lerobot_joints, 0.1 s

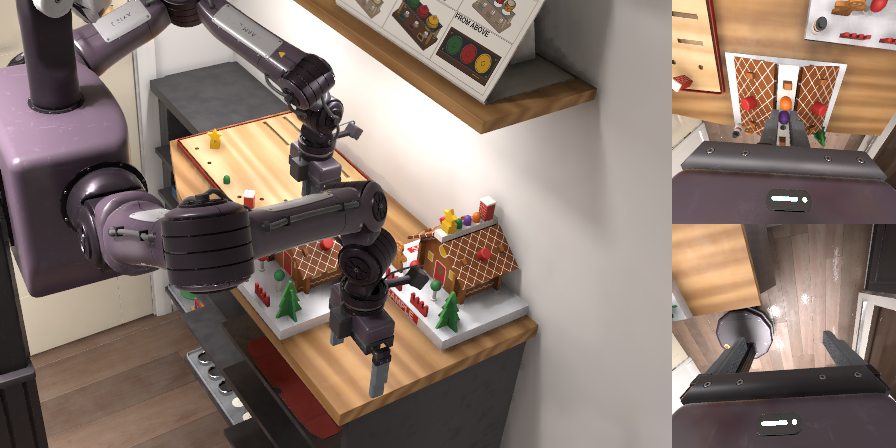R joints -1 121 -4 123 -68 22 126, 363 -401 192, 0 0 -100, 0 -100 0, 110. L joints 114 9 -116 85 -70 28 -11, 500 13 170, -4 0 -100, 7 -100 0, 14. Torso joints 772. Base. Camera -181 -1216 1169, 42 69 -59, 88 -48 6
{"right_j1.pos": -1.4, "right_j2.pos": 120.5, "right_j3.pos": -4.1, "right_j4.pos": 122.5, "right_j5.pos": -67.9, "right_j6.pos": 22.4, "right_j7.pos": 126.2, "right_grip.pos": 100, "left_j1.pos": 114.1, "left_j2.pos": 8.5, "left_j3.pos": -115.9, "left_j4.pos": 84.9, "left_j5.pos": -70.3, "left_j6.pos": 27.6, "left_j7.pos": -10.6, "left_grip.pos": 13, "t1.pos": 771.5, "forward.pos": 0.0, "left.pos": 0.0, "turn_left.pos": 0.0}

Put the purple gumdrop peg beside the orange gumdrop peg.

{"right_j1.pos": -1.6, "right_j2.pos": 120.5, "right_j3.pos": -4.0, "right_j4.pos": 122.4, "right_j5.pos": -67.9, "right_j6.pos": 22.4, "right_j7.pos": 126.2, "right_grip.pos": 100, "left_j1.pos": 114.0, "left_j2.pos": 8.4, "left_j3.pos": -115.9, "left_j4.pos": 84.9, "left_j5.pos": -70.3, "left_j6.pos": 27.5, "left_j7.pos": -10.5, "left_grip.pos": 24, "t1.pos": 771.4, "forward.pos": 0.1, "left.pos": 0.0, "turn_left.pos": 0.0}
